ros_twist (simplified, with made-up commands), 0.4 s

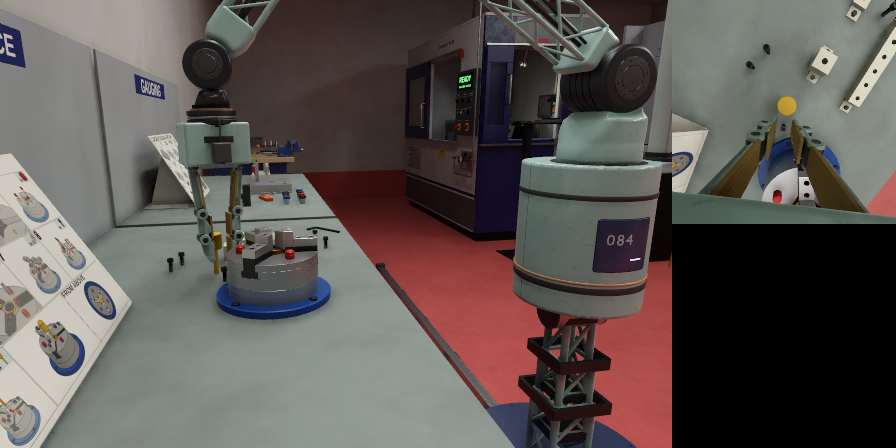R 88 -849 69, 0 0 -100, -34 94 0, 29. Camera 977 -755 307, -96 15 -22, 15 99 -1

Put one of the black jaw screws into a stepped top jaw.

twist: {linear: {x: 0.000, y: 0.000, z: -0.042}, angular: {x: 0.00, y: 0.00, z: 0.00}}
gripper: {position: 0.029}
